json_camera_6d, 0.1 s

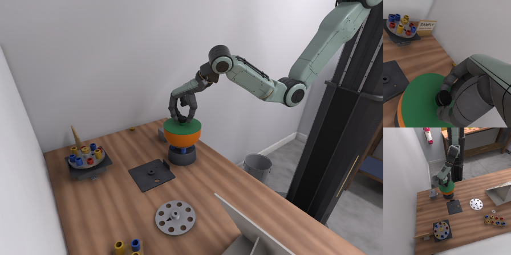R -33 -39 796, -3 87 49, -87 -26 41, 25, tips 17 33 148, 32 81 150, 7 75 149, -14 52 67. Base. Camera 1401, 3 -88 -48
{"arm": {"position": [-0.033, -0.039, 0.796], "rotation": [-0.483, 0.412, -0.772, -0.875, -0.259, 0.409], "gripper": 0.025, "thumb": [0.017, 0.033, 0.148], "index": [0.032, 0.081, 0.150], "middle": [0.007, 0.075, 0.149], "ring": [-0.014, 0.052, 0.067]}, "base": [0.000, 0.000, 0.000]}

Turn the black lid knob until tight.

{"arm": {"position": [-0.033, -0.041, 0.794], "rotation": [-0.413, 0.424, -0.806, -0.910, -0.224, 0.348], "gripper": 0.026, "thumb": [0.016, 0.034, 0.148], "index": [0.032, 0.082, 0.149], "middle": [0.007, 0.077, 0.149], "ring": [-0.014, 0.052, 0.067]}, "base": [0.000, 0.000, 0.000]}
